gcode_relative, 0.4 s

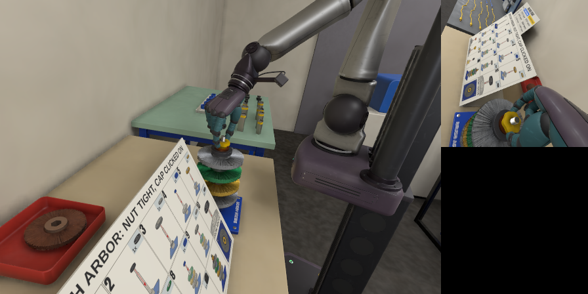R 317 270 230, 0 0 -100, 23 97 0, 17, tips 9 25 123, 19 69 125, 7 45 63, -10 43 56, -22 42 50. Base. Camera 61 796 478, 40 -82 -41, -87 -48 11

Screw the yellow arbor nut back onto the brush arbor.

G91 G1 X0.7 Y-0.5 Z0.1 A-0.3 B0.2 C-7.6 S2.1
M100 (thumb) 2.7 0.3 0.0
